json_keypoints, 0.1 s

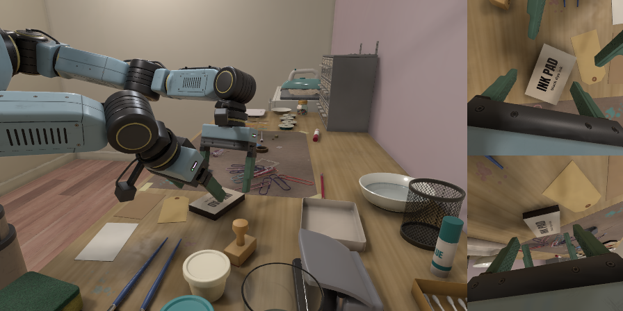R 585 117 64, 14 63 -76, -97 23 1, 94. L 611 182 51, -1 -33 -94, -100 8 -2, 94. Camera 843 -338 312, -35 88 -33, 93 37 -2
{"right": {"points": [568.0, 41.3, 155.7, 640.5, 104.0, 63.7, 529.6, 130.2, 64.7]}, "left": {"points": [611.6, 221.7, 164.4, 553.6, 186.3, 50.2, 667.5, 177.4, 52.3]}}

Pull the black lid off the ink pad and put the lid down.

{"right": {"points": [573.6, 57.7, 150.5, 646.2, 120.2, 58.4, 535.3, 146.6, 59.4]}, "left": {"points": [615.1, 222.7, 164.8, 551.3, 197.8, 51.0, 662.8, 173.2, 51.1]}}
